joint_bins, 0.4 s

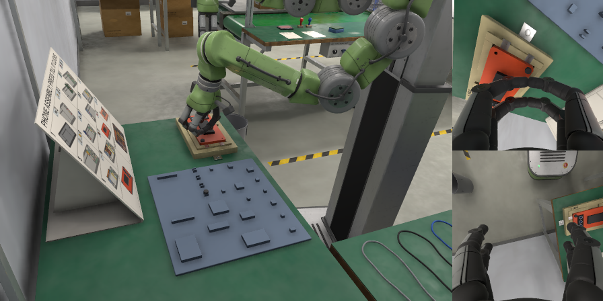R joints 6 -23 96 45 107 162 11, 470 -241 214, 0 0 -100, 0 100 0, 126, tips 18 -74 147, 18 74 147, -18 74 147, -18 -74 147. L joints -8 2 19 91 145 125 11, 519 95 54, 17 -18 -97, 72 69 0, 0, tips 18 6 129, 18 -5 129, -18 -5 130, -18 6 130. Torso joints 747. Camera 558 938 537, -12 -83 -54, -99 12 5

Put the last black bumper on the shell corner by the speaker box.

128 127 129 128 128 128 128 255 128 128 128 128 128 128 128 128 128 128 128 128 129 127 128 130 131 126 129 1 128 129 129 128 126 130 128 126 130 128 131 130 128
